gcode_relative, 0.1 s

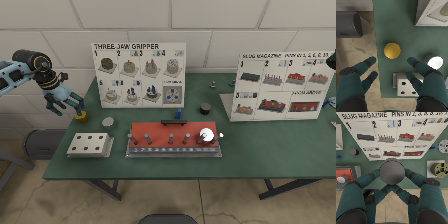R 468 -477 350, 28 0 -96, 0 -100 0, 42, tips 18 -28 130, 19 30 131, -19 5 130, -19 -4 130. L 522 406 96, 0 0 -100, 0 -100 0, 64, tips 18 40 131, 19 -40 131, -19 -40 131, -19 40 131. Base. Head 0 50. Camera 131 -1 551, 64 0 -77, 0 -100 0

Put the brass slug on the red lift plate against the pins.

T1 G91 G1 X0.0 Y0.0 Z0.0 A0.0 B0.0 C0.0 S27.7
T2 G91 G1 X0.1 Y0.0 Z-5.7 A-0.2 B0.1 C0.0 S63.9
